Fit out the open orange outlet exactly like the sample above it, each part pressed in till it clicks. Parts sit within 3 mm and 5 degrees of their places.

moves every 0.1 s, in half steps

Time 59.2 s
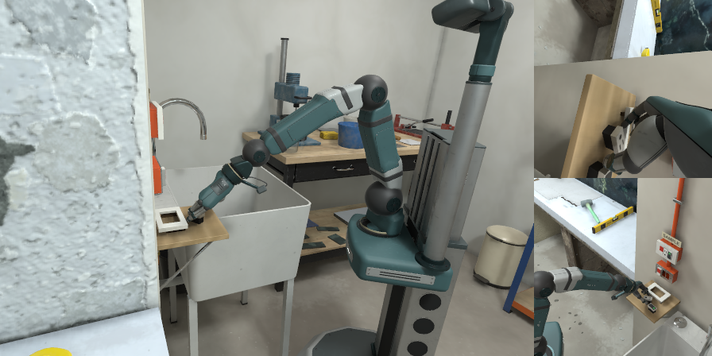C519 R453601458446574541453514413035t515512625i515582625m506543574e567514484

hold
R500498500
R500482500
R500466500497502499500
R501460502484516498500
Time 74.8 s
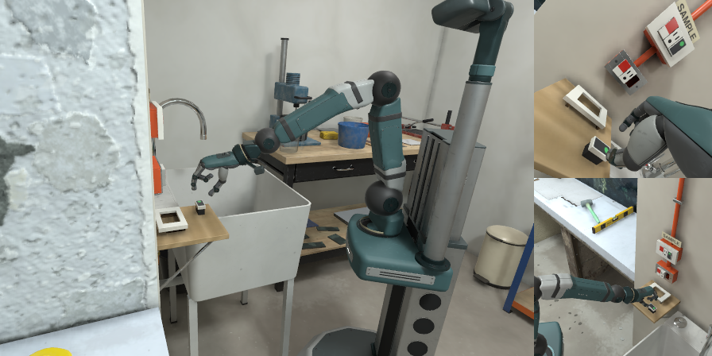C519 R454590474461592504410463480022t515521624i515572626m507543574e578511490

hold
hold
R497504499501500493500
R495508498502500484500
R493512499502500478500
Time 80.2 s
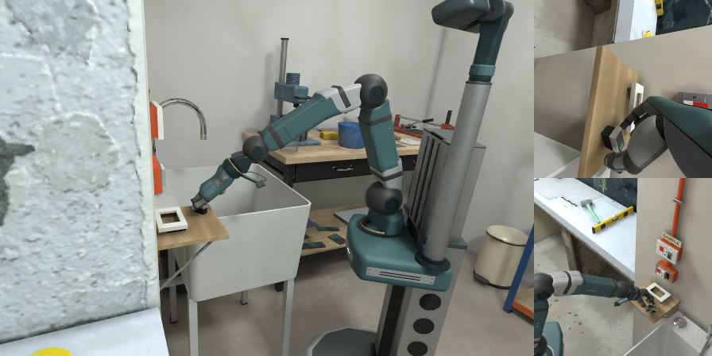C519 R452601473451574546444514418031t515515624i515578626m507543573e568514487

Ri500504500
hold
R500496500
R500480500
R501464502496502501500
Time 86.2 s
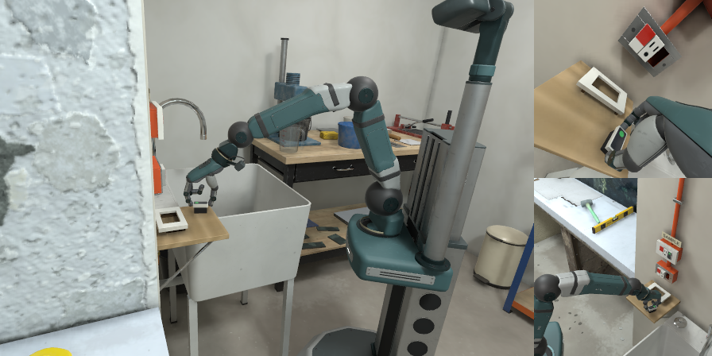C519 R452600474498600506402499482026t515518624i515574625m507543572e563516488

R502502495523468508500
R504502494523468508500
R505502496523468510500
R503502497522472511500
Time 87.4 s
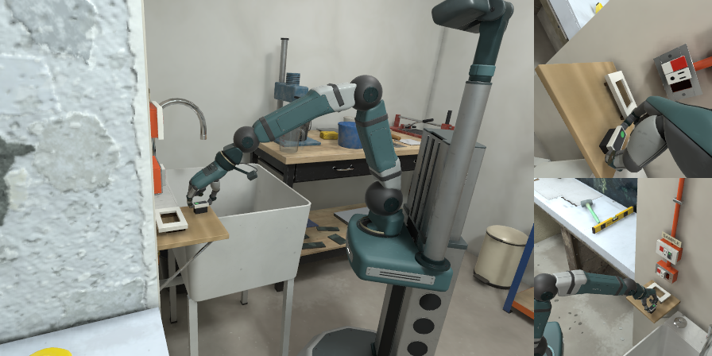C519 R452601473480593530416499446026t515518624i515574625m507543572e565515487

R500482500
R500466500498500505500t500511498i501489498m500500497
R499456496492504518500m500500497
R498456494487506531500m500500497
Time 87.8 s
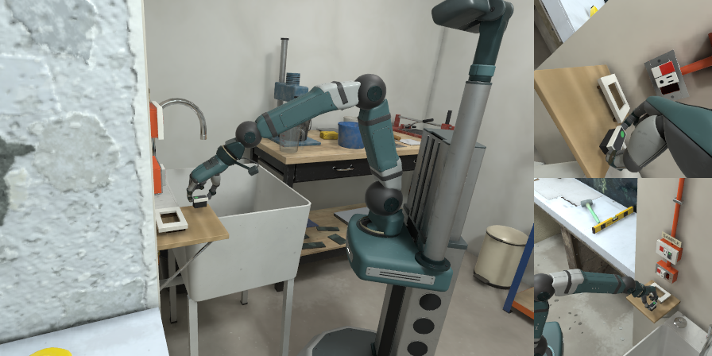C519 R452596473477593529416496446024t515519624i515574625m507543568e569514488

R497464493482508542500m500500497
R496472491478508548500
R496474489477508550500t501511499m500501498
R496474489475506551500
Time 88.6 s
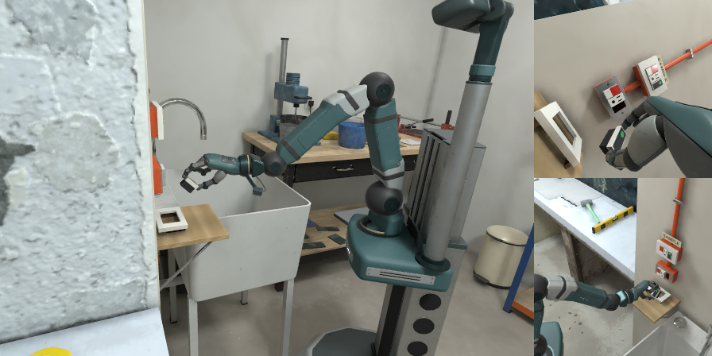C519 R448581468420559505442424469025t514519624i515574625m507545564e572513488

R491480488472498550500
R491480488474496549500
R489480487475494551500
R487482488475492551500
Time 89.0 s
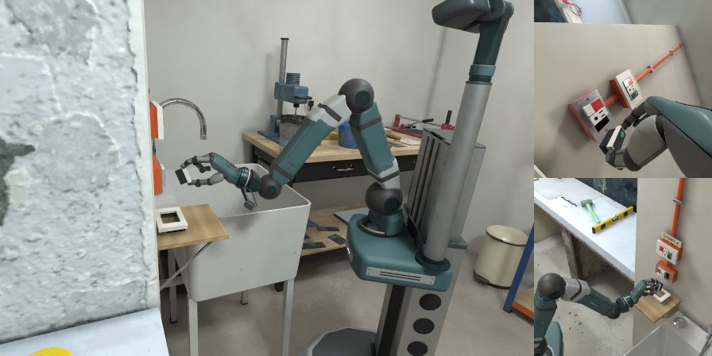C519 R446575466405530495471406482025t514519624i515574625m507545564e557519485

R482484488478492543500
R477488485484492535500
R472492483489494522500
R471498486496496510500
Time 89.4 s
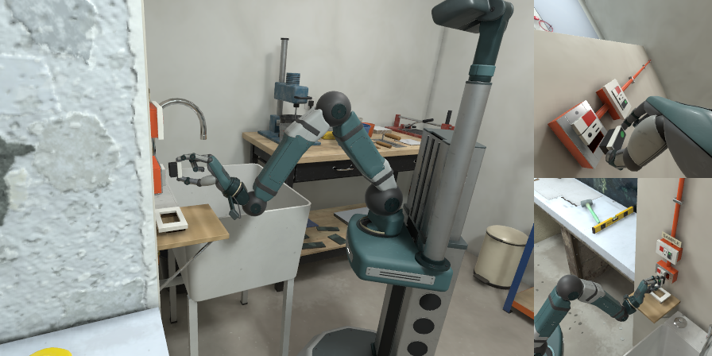C519 R440571462401500486501400496025t514519624i515574625m507545564e543528483

hold
R495500498
hold
hold
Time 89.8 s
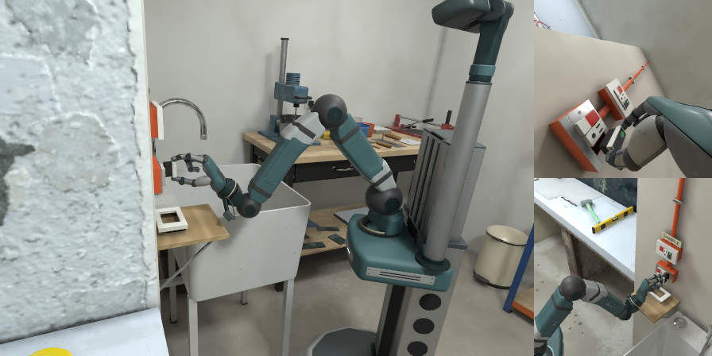C519 R438571461401498486503400496025t514519624i515574625m507545564e541529482

R494502496499498498500
R489502494497496499500t502511498m500501499
R486502493
R484500493
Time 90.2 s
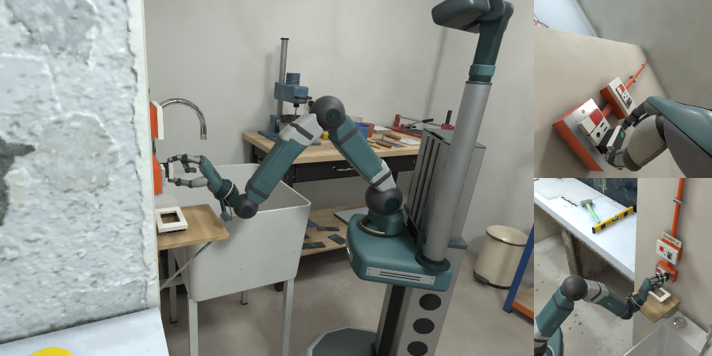C519 R436571459401498484502400498025t515520624i515574625m507545563e540530482

R486498493
R487500494
R486500493
R488500492500498500500
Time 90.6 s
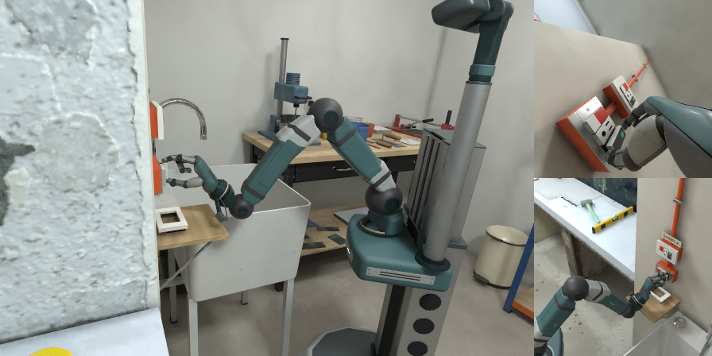C519 R433571458401498484502400498025t515520624i515574625m507545563e538532481

R488500492
R491500493
R494500496
hold
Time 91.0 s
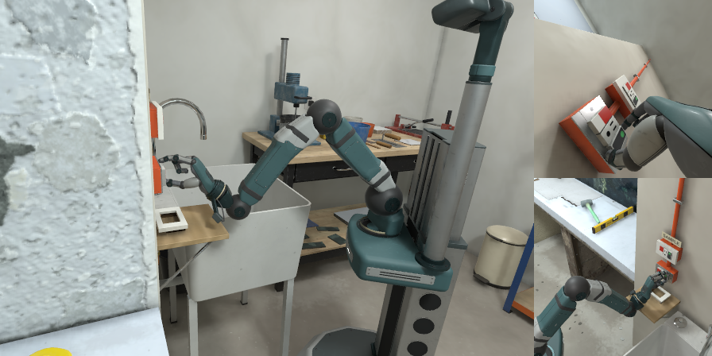C519 R431571457401498483502400498025t515520624i515574625m507545563e537533481

hold
Rt501505499i501494499
Rt500499500i500499500
Rt500498500i500502500
Rt500496500i500504500
Rt500493500i500507500m500499503
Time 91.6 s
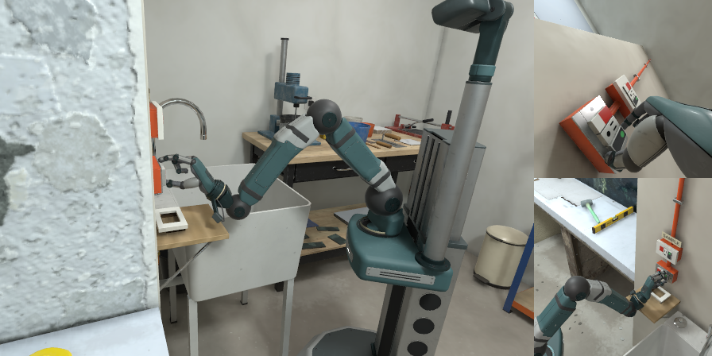C519 R431571457401498483502400498029t515517624i515576625m507545563e537533481

Ri500506500m500499506
Rt500497500
Ri500501500m500500506
R505500502m499500505
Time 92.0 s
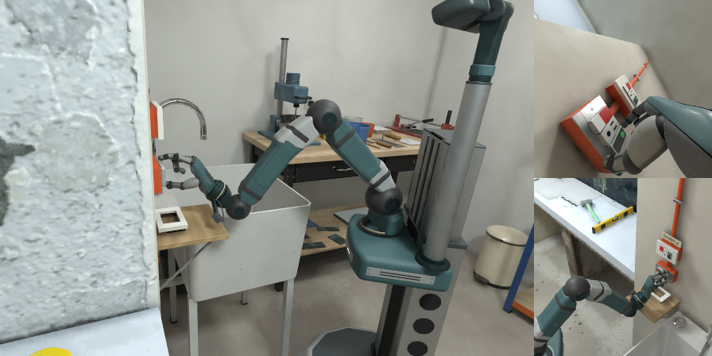C519 R431571457401498483502400498036t515512624i515581625m507544570e537533480

R516500507m499499505
R522494511
R519488510
R511480506500500500500
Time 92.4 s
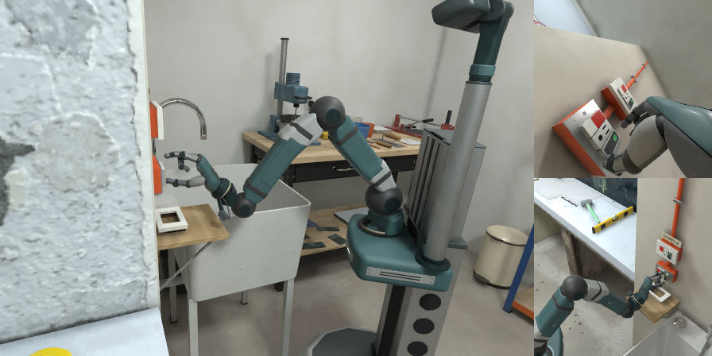C519 R435570458401498484502400498035t515512624i515581625m506543574e540530481

R504468500
R499464498
R494472496
R487484494
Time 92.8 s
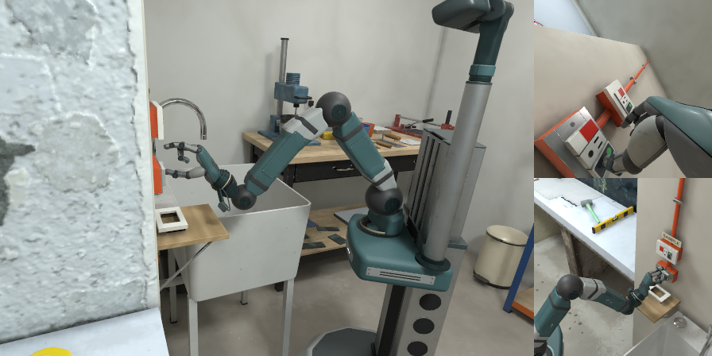C519 R435564458401498484502400498035t515512624i515581625m506543574e544527482

R484492491
R480498488500498500500
R471500488
R468502489t504503501
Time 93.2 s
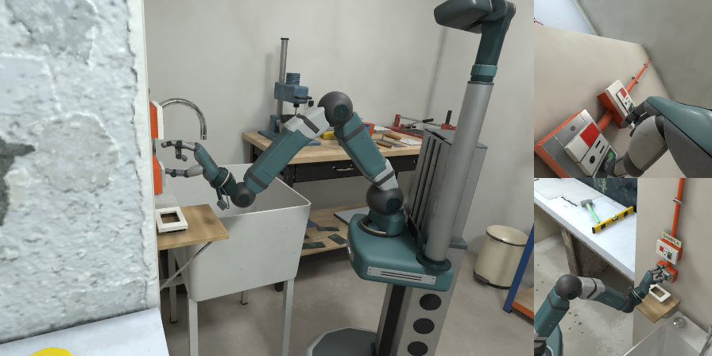C519 R433562457401500483500400497038t511509624i515581625m506543574e544527482

hold
Rt507505501
hold
Rt508505501
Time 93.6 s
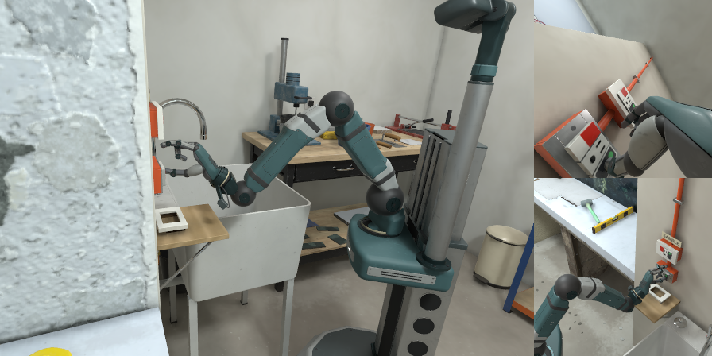C519 R433562457401502483499400497037t511510624i515581625m506543574e544527482

R480504497t509491502i500513500
R497504503t510478500i500523499
R523506515498502505500t510473497i500522498
R552510527500504500500t508473493
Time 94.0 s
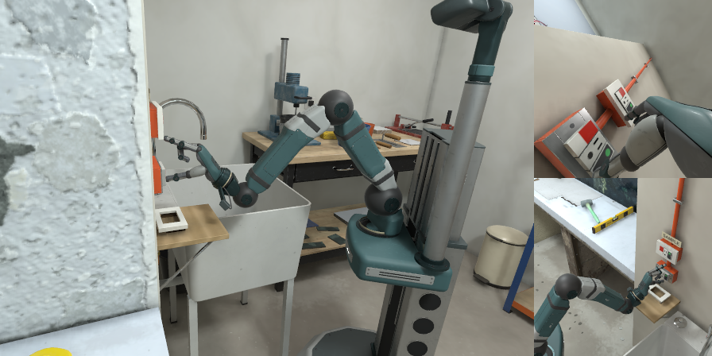C519 R435563458401501484500400497065t520493625i515602625m506543574e545526482

R562516525505504485500t498491497
R537534507514504464500t494501501
R512548493519502451500
R504550490522502446500
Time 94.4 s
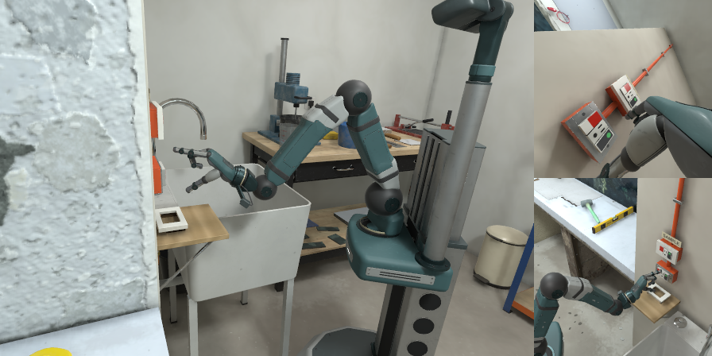C519 R443572460405529488472405487073t516486622i515605624m506543574e557519484

R504550488521500444500
R504550488521498444500
R501550487522498446500
R499550487523496445500
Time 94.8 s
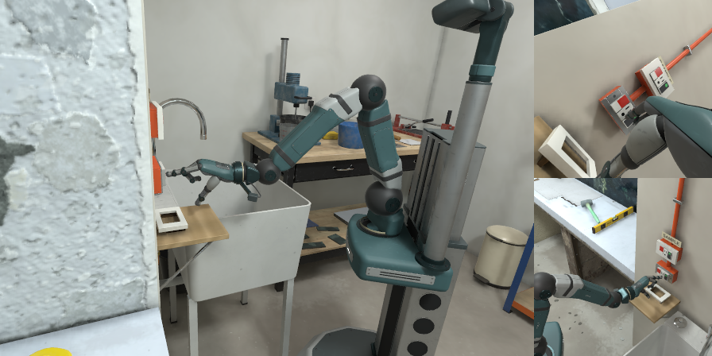C519 R445585458425566495437427473072t516487623i515605624m506543574e567515486

R499548487522496448500
R500542489518496454500
R501536491514496464500
R500526494511496474500
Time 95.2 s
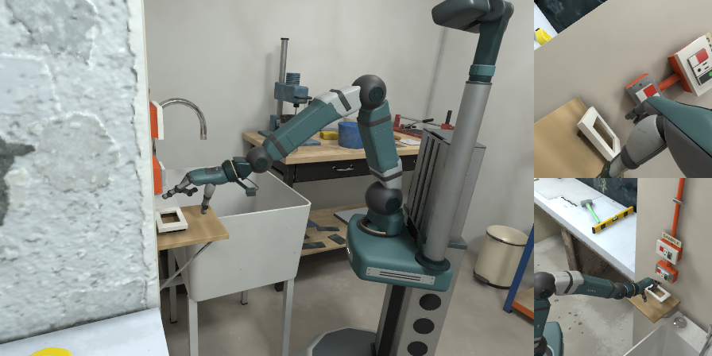C519 R445594456448586503420453463072t516487623i515605624m506543574e567515485

R500514496507498484500
R499506498
hold
hold
hold
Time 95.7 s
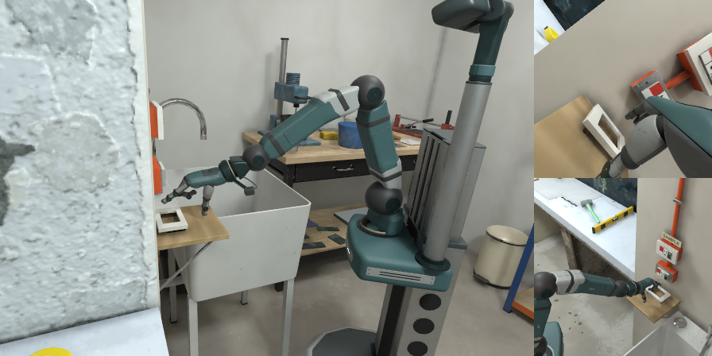C519 R445596455453588504418457462072t516487623i515605624m506543574e566515485

R489506494501500493500
R476514488502500488500
R471516488503498486500
R477514490505498485500
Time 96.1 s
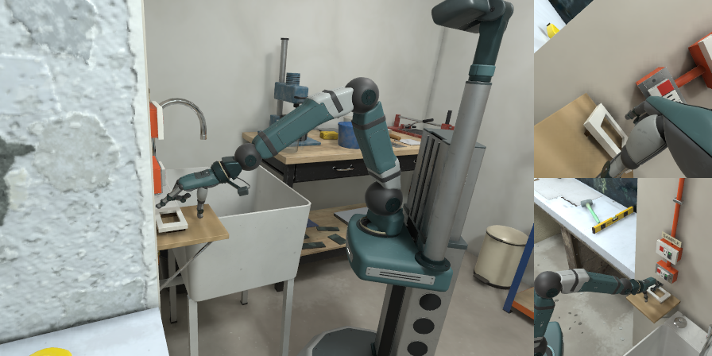C519 R441598454459591505415464461072t516487623i515605624m506543574e561517483

R484510493503498486500
R490508496503500486500
R492506497504500488500
R492504497504498488500
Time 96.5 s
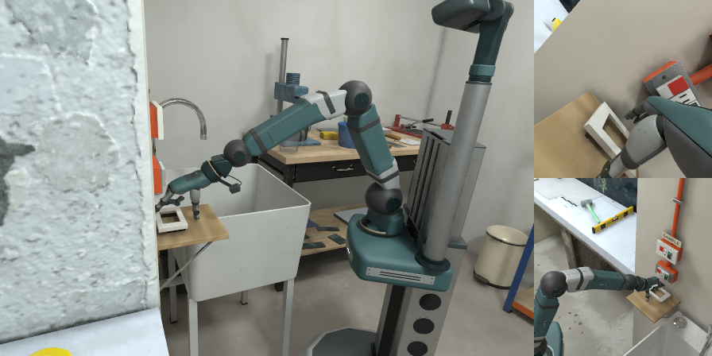C519 R439600453468594507412473460072t516487623i515605624m506543574e557519482

R494506496504500488500
R495506498504500488500
R496504500504500488500
R498504501504500488500
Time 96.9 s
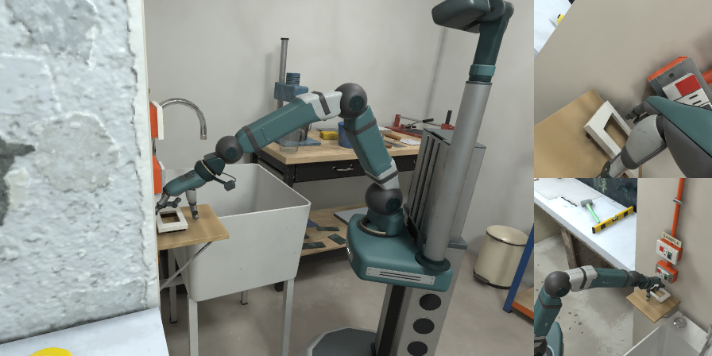C519 R438602452478597510410484458072t516487623i515605624m506543574e553521481

R498504501503500490500
R497504499503500490500
R497504499503500490500
R499504498503500490500
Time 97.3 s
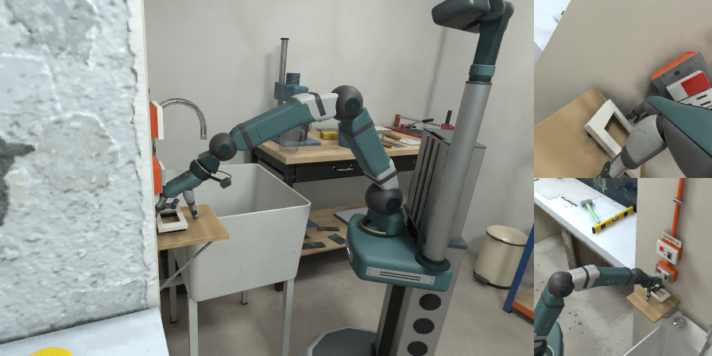C519 R438603452486598512410492458072t516487623i515605624m506543574e551523481

hold
hold
hold
Rt499507502i500495502
hold
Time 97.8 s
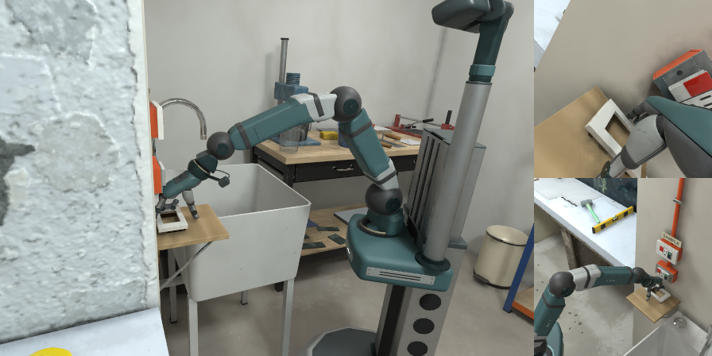C519 R438603452488599512409494458072t516487623i515605624m506543574e550523481

hold
Rt500505500i500494500
Ri500495500
Ri500495500
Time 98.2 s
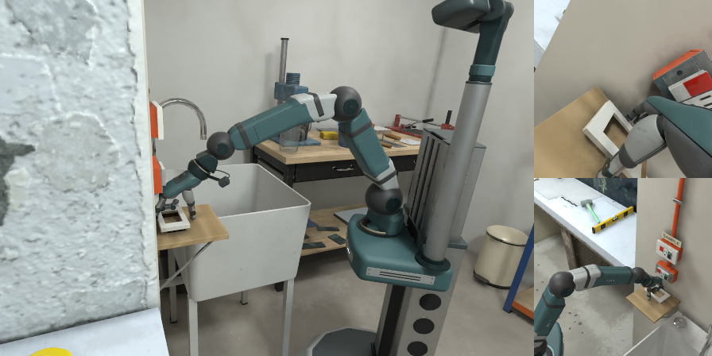C519 R438603452488599512409494458058t515497625i515596625m506543574e550523481

Rt500502500i500495500
Rt500504500i500495500
Rt500505500i500495500
Ri500495500
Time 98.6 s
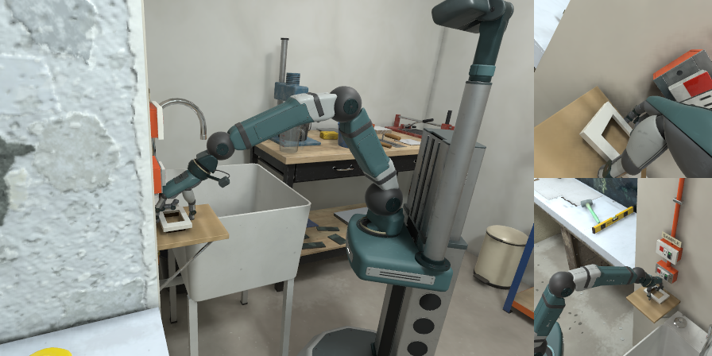C519 R438603452488599512409494458052t515500625i515591625m506543574e550523481

Rt500504500i500495500
Rt500504500i500495500
hold
Rt501511500i501489500m501500498
Rt500519500i501482500m501500497
Rt500521500i501480499
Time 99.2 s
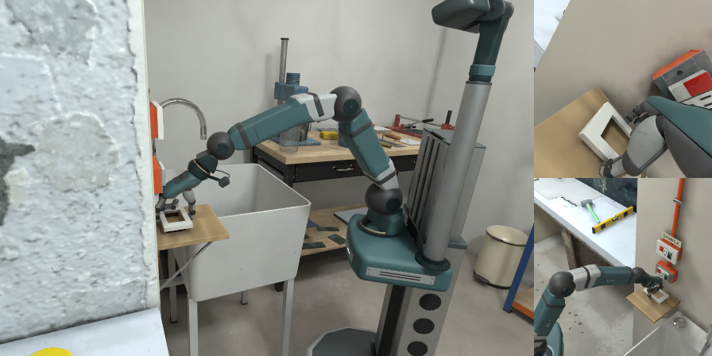C519 R438603452488599512409494458047t515503624i515587625m506543572e550523481

Rt500522499i501478498m500500497
Rt501522499m500500497
Rm500500497
Rm500500497
hold
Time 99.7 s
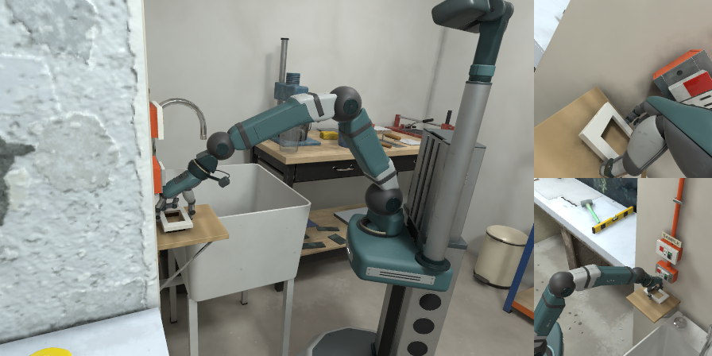C519 R438603452488599512409494458046t515504625i515587625m507543567e550523481

Rm500500497
R501496502500500504500
R503492503498500512500m500500497
R508488503495500515500
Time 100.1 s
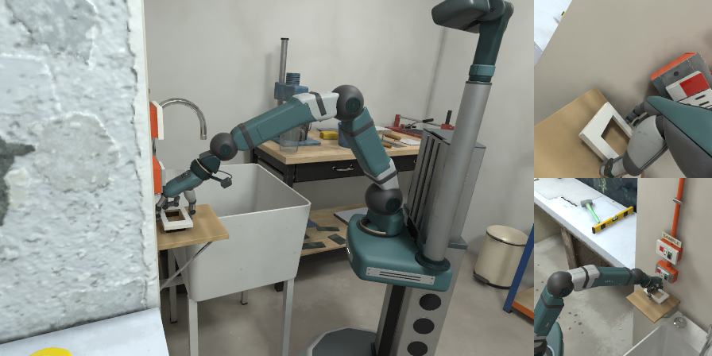C519 R438602452483598511410489458046t515504625i515587625m507544564e551522481

R508488503496500517500
R513488506495500519500m500501499
R518486508494500524500
R527484513493500531500
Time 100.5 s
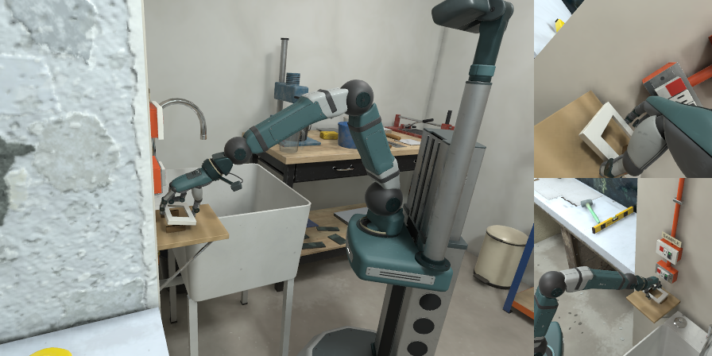C519 R440599453470595508412476459047t515504625i515587625m507544563e558518483

R532484515490502539500
R529478514487502544500
R524472512484504545500
R514466507480504547500
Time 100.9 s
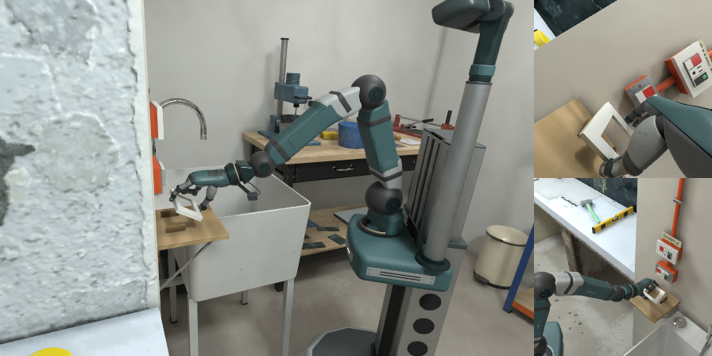C519 R446593456438579500426442465047t515504625i515587625m507544563e567515485

R504462505477504546500
R497460503477502546500
R496460501475502546500
R496460500475500546500
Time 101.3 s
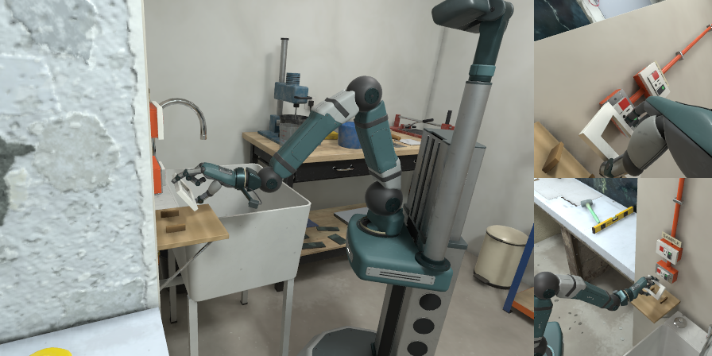C519 R445584456418556491447418477047t515504625i515587625m507544563e564516485

R494460500476498548500
R494460500476498548500
R491462499476496548500
R480468493480496540500
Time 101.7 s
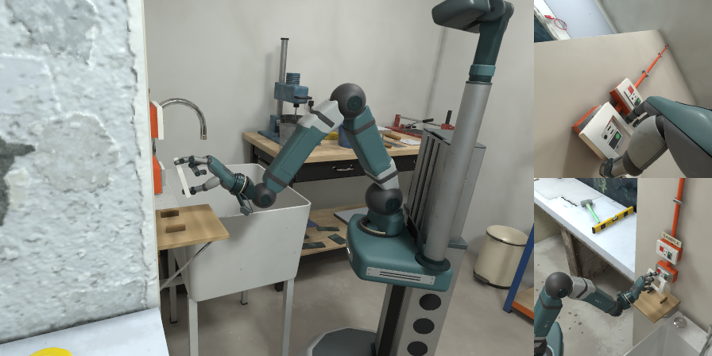C519 R444573456403518482483402494047t515504625i515587625m507544563e553521483

R467476487485494532500
R465486484490496519500
R471496486
R482498492
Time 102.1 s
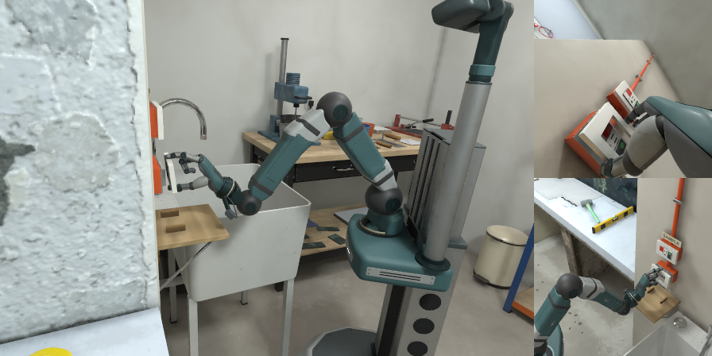C519 R437570453403505478495400499047t515504625i515587625m507544563e544527480

hold
hold
hold
R494502496501500502500
R486502493499500503500
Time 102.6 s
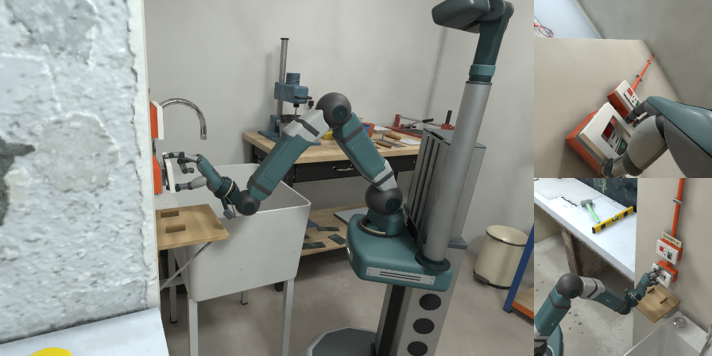C519 R436570453402505478495400499047t515504625i515587625m507544563e543528480

R486502491
R489500494
R495502498499500503500
R497504499497500503500t499522499
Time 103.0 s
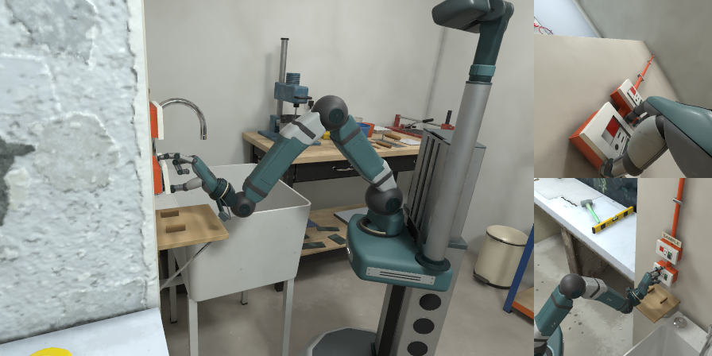C519 R433570451403504478496400499047t515504625i515587625m507544563e541530479

R496504500495498509500
R496504501494498513500
R496504500496498510500
R499500496497498508500
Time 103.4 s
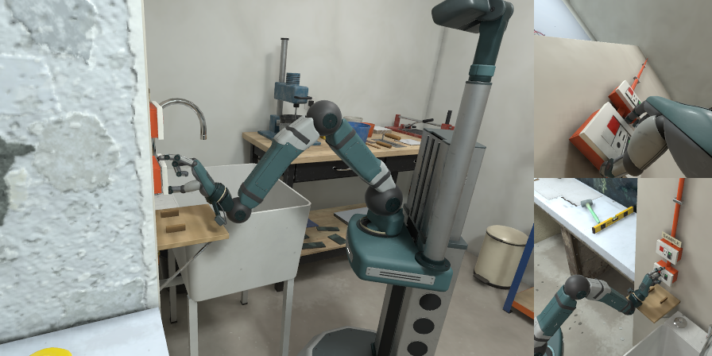C519 R433571451403496477504400503047t514504624i514587625m507544563e537533478

R499498496
R497500497
R497500499
hold
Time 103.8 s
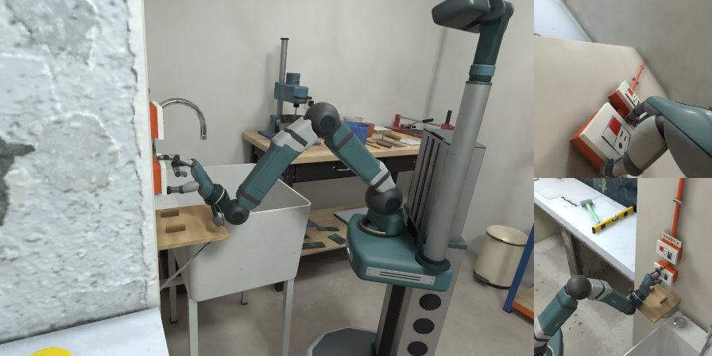C519 R432571450403494476505400504047t514504624i514587625m507544563e536534478

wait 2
Rt501511500i501489500
Rt501500500i500499500
Rt500498500i500502500
Rt500496500i500504500
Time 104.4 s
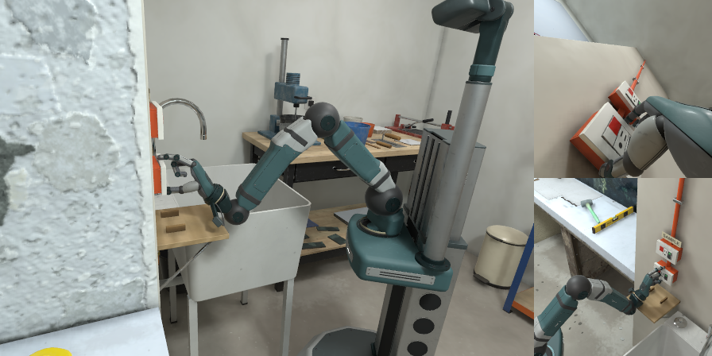C519 R432571450403494476505400504050t514502624i514589625m507544563e536534478

Rt499496500i500504500
hold
Rt501500500i500503500m500499504
Rm500499507
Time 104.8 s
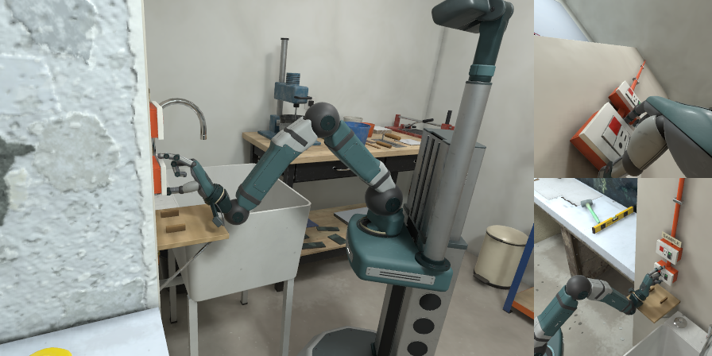C519 R432571450403494476505400504055t514499624i514593625m507544565e536534478

R505500502m500498507
R514500507i501501500m500500506
R520500512503502497500m500500505
R522500513507504491500
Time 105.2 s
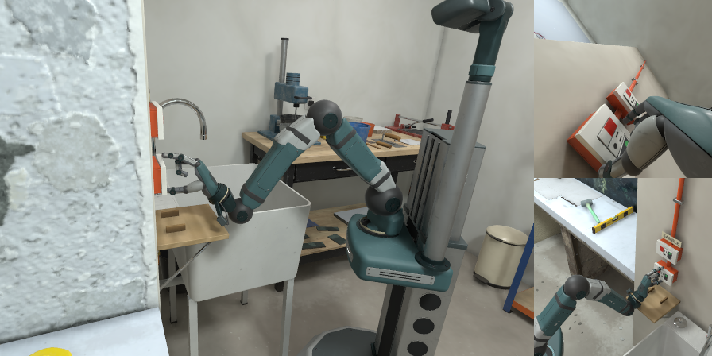C519 R435571452403495477504400503054t515500624i515594625m507543572e537533479

R517500510507504491500
R509500505
hold
hold
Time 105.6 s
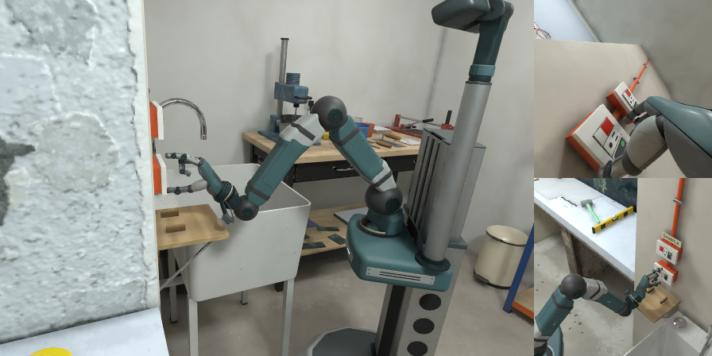C519 R437571453402500479500400500054t515500624i515594625m507543574e541530480

hold
hold
hold
hold
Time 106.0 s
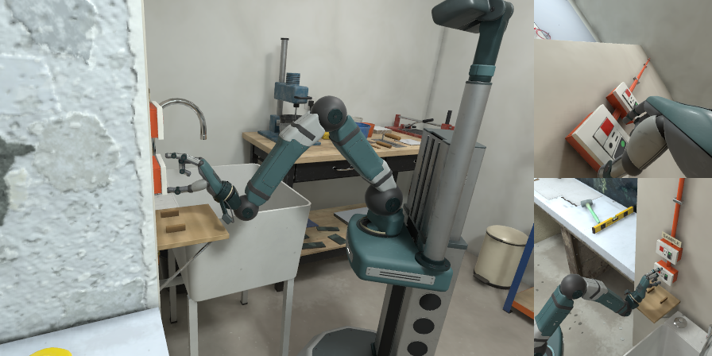C519 R437571453402500479500400500054t515500624i515594625m507543574e541530480

Rt501506500i500493500
Rt501512500i500487500
Rt500512500
Rt500502500i500499500
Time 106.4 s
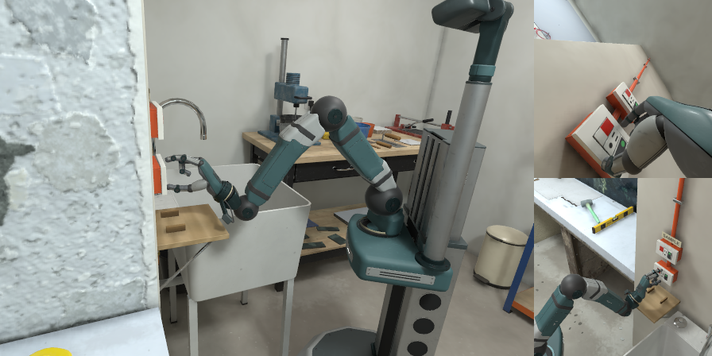C519 R437571453402500479500400500039t516509624i515583625m507543574e540530480

Rt500505500i500494500m500501499
Rt500503500i500496500m500501500
hold
Rt500499500i500499500
Rt500507499i500492499m500500499
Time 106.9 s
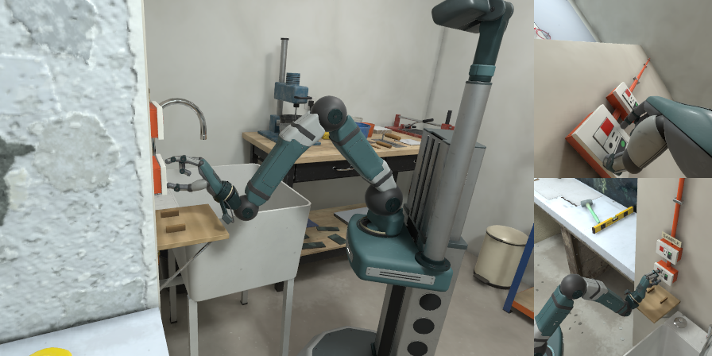C519 R437571453402500479500400500034t515513624i515579625m507544574e540530480

Rt500502500i500499500m500500501
Rt500507499i500493499m500500499
R495500498t500499500i500504500m500500501
R490500496
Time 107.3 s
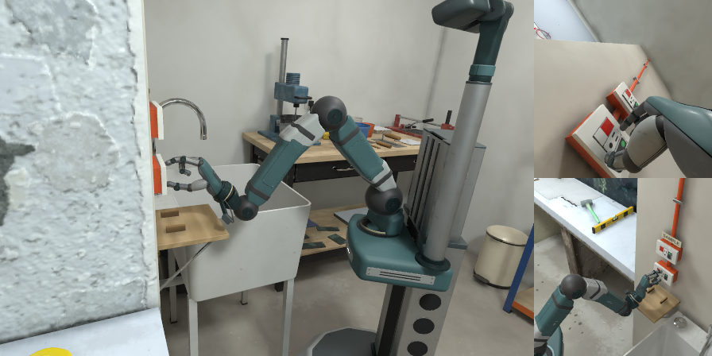C519 R436571453402500479500400500026t515518624i515574625m507544573e540530479

R484500493
R484500491
R479500491
R474502489i500502501
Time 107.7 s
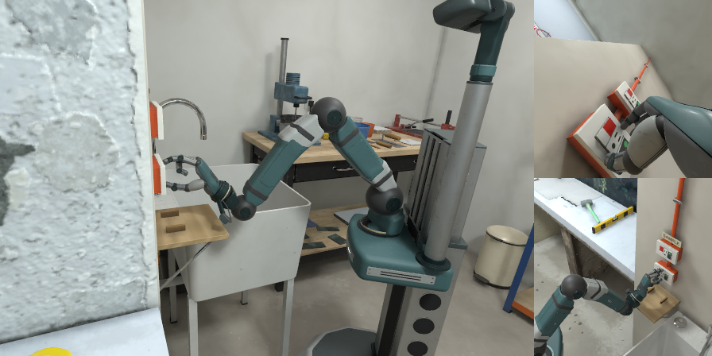C519 R435571452402500478500400500031t515515624i515577625m507544574e539531479

R474504489t501500501
Ri501503501
R473504491500500500500i501504501
Rt502500501
R475504493t503494501i502510501
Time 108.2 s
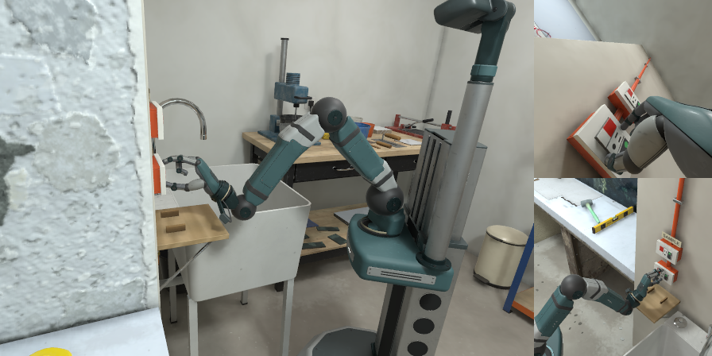C519 R435571452402500478500400500031t514515624i514576625m507544574e539531479

R488504498t503492501i502514501
R504504505t503490501i502515501
R530500516502502499500t503490500i502515500
R559494528502504495500t499498499i500503499
